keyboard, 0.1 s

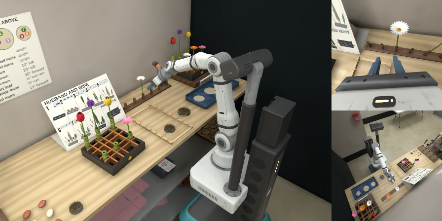R -116 870 1473, -61 73 32, 46 0 89, 36. Base. Camera 1034, -1 58 81, 100 2 0

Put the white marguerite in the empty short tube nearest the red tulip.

> d2 f11 w18 q3
